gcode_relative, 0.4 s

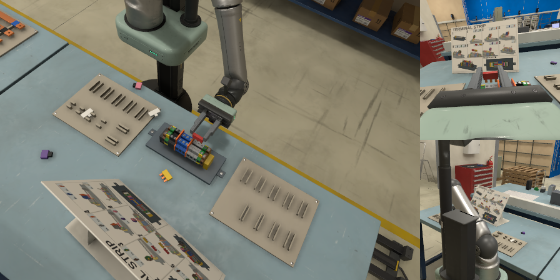R 415 496 135, 100 0 -2, 0 -100 -2, 34. Base. Camera 811 676 840, -48 -18 -86, -52 85 12

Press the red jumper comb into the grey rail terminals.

G91 G1 X3.5 Y4.1 Z-13.3 A-1.1 B-0.6 C0.4 S0.1
